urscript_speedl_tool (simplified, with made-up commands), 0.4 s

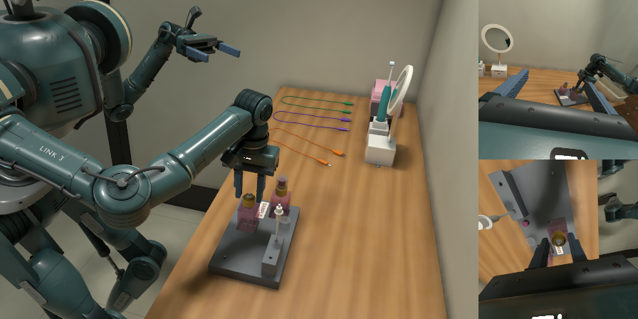R 33 545 732, 0 100 0, -95 0 32, 36. L -42 349 1087, 73 7 -68, -67 -11 -73, 110. Base. Camera 662, 1 53 85, 100 -2 0

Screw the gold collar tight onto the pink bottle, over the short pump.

right: speedl(in_tool([-0.001, 0.001, -0.002, 0.00, 0.00, -1.20]), a=5)
right: rq_move(170)
left: speedl(in_tool([0.000, 0.000, 0.000, 0.00, 0.00, 0.00]), a=5)
left: rq_move(0)
set_base([0.000, 0.000, 0.000])
